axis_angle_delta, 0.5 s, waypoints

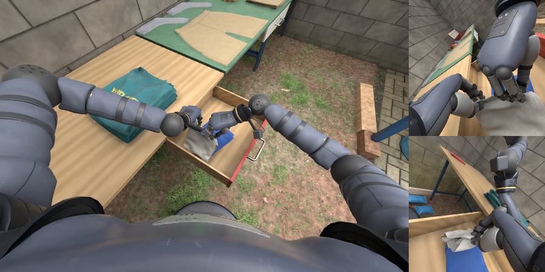R 442 -3 816, -5 24 -97, -17 95 24, 0, tips 14 39 125, 21 51 125, 7 52 127, -10 43 56, -22 42 51. L 500 74 816, 18 -5 -98, -95 27 -18, 0, tips 15 -36 125, 27 -49 125, 6 -50 126, -10 -43 56, -22 -42 51. Base. Head 5 60. Camera 117 6 1380, 50 4 -87, 9 -100 0

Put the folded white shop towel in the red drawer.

right position: 7.0 -5.2 -6.3; rotation: -0.67 -0.18 0.72 4.1; gripper: 0.0; thumb: 0.5 3.4 -1.8; index: -0.1 -1.7 -0.8; middle: -0.2 -1.9 -1.2; ring: 0.0 0.0 0.0; little: 0.1 0.0 0.0
left position: 7.2 -5.3 -6.3; rotation: 0.28 0.96 0.02 9.5; thumb: 0.4 -3.5 -1.7; index: -0.7 1.2 -0.6; middle: -0.1 1.7 -1.0; ring: 0.0 0.0 0.0; little: 0.1 0.1 0.1
base: 0.0 0.0 0.0
head: 0.1 -0.1
